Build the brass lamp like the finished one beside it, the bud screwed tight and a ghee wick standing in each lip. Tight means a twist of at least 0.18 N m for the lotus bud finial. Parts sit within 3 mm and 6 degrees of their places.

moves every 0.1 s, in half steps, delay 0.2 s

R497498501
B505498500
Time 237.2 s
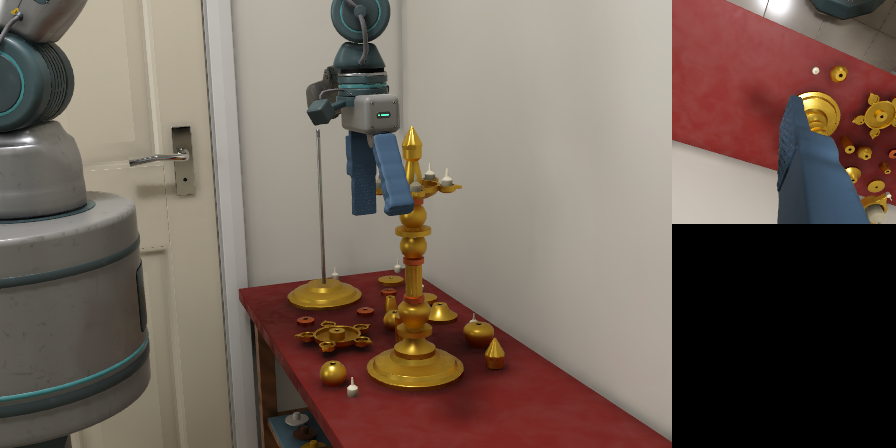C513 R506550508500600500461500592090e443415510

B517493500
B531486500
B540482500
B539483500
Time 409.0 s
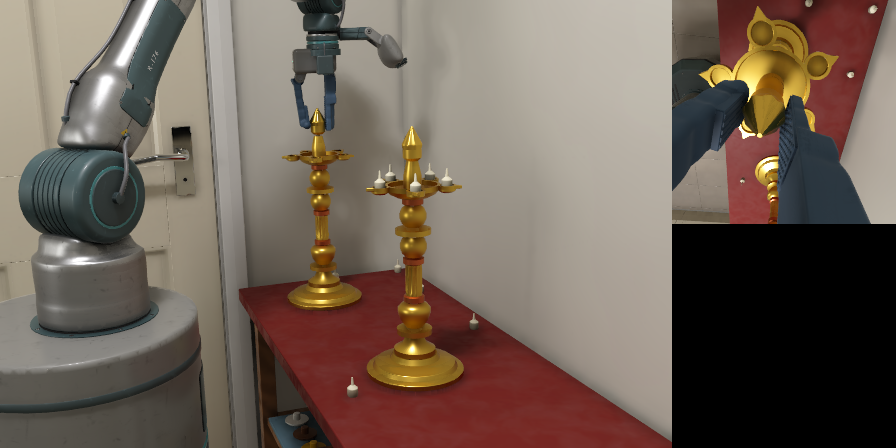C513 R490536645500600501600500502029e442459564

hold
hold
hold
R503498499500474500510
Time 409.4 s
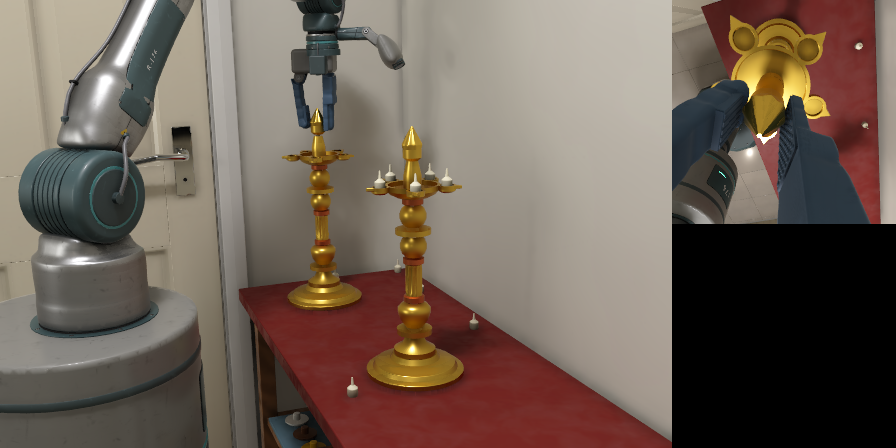C513 R490536644500600500597500477029e442459563

R505498503500446500509
R505498509500412500500
R500498513500390500500
R492496516503378499500
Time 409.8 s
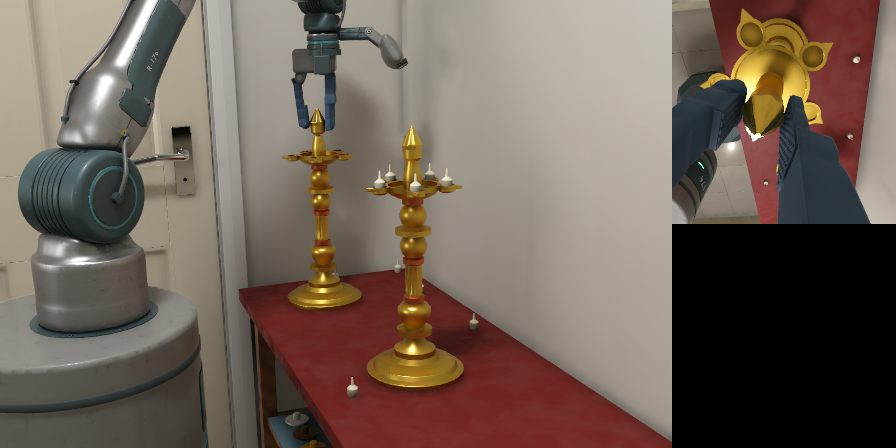C513 R491536645500600500599500510038e442460565

R487496514503374499500
R484496510503374499500
R483498507502376501500
R480498504502376501500
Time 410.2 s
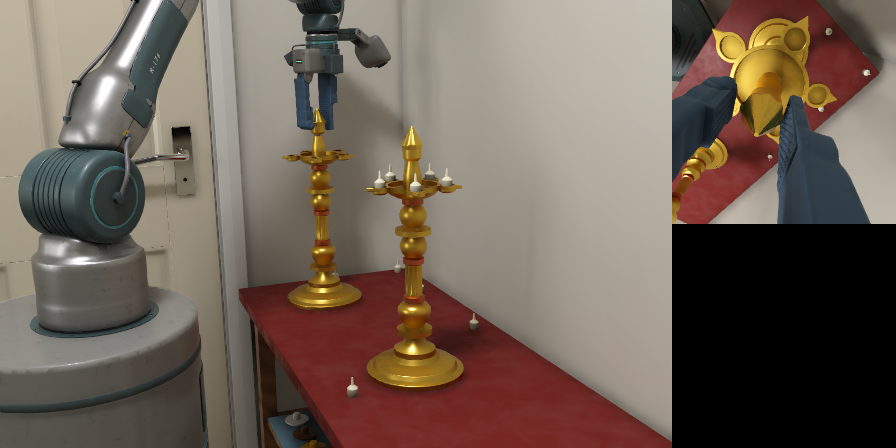C513 R489536648500600500556500583038e442461567

R479496498500374500500
R478494494500374500500
R480496490500376500500
R484498488502376501500
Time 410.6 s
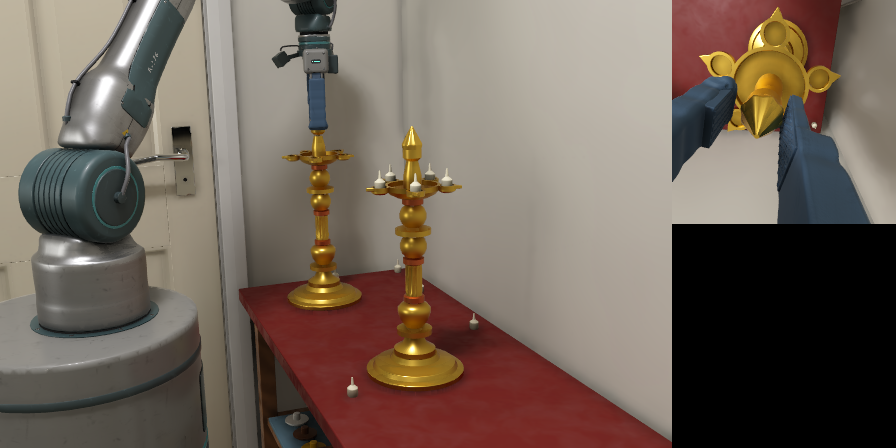C513 R485536649501600500471500596038e440460566

R486498484501376503500
R487496480499376502500
R491498478500376500500
R495498478500374500500
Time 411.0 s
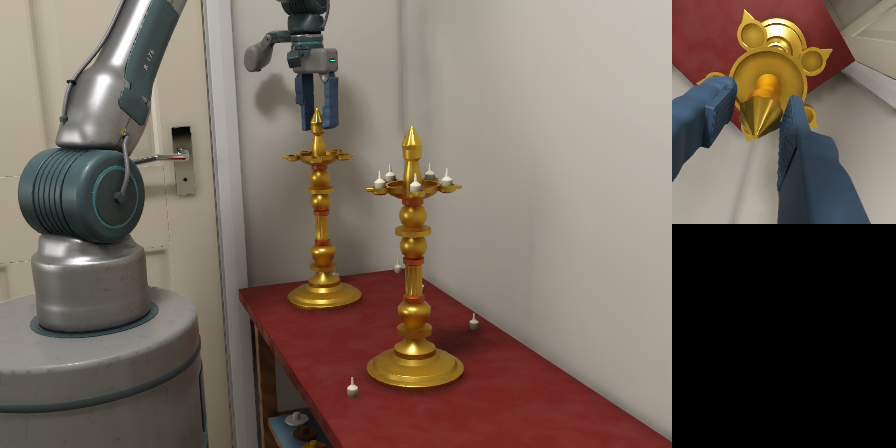C513 R482536646500600500408500539038e438458564

R501496476500374500500
R506496478500376500500
R510496480500376500500
R512496484500376500500
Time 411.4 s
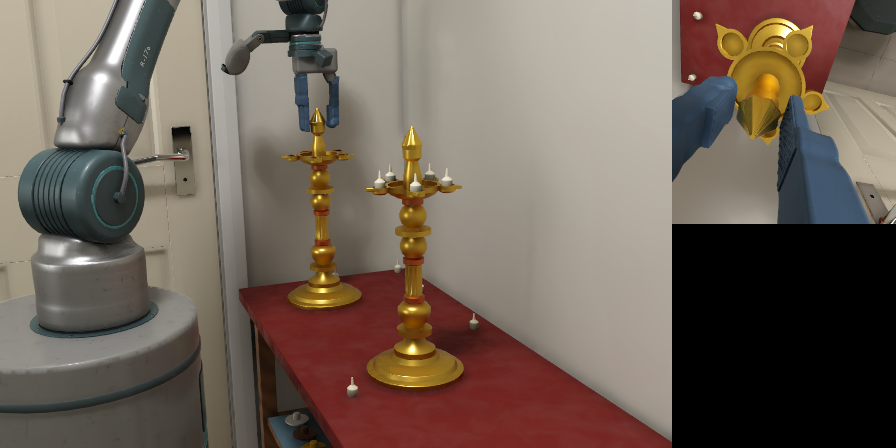C513 R482536643500600501407500464038e437456561

R515498487500374500500
R518498491498374499500
R519498494499376497500
R519496498501376498500
